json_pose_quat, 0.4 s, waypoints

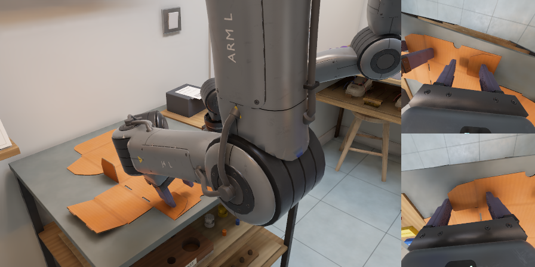R 317 -124 20, 0 -10 -99, 1 99 -10, 81. L 315 41 29, 0 -35 -93, 1 93 -35, 55. Base. Camera -131 468 522, 58 -66 -48, -76 -65 -2
{"right": {"position": [0.317, -0.124, 0.020], "rotation": [0.000, 0.003, 0.999, -0.050], "gripper": 0.081}, "left": {"position": [0.315, 0.041, 0.029], "rotation": [0.002, 0.007, 0.984, -0.180], "gripper": 0.055}, "base": [0.000, 0.000, 0.000]}

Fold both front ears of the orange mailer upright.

{"right": {"position": [0.315, -0.106, 0.053], "rotation": [0.001, 0.002, 0.999, 0.047], "gripper": 0.080}, "left": {"position": [0.313, 0.041, 0.023], "rotation": [0.001, 0.006, 0.982, -0.188], "gripper": 0.056}}
